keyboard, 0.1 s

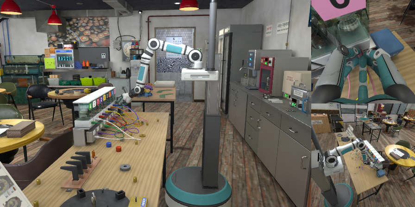R -340 455 2155, -77 55 31, 63 73 27, 15, tips 0 -24 147, 12 -4 144, 6 9 143, 6 -9 130, -14 -4 145. Base. Camera 1418, 0 21 98, 100 1 0

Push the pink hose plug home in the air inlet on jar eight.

> a3 x14
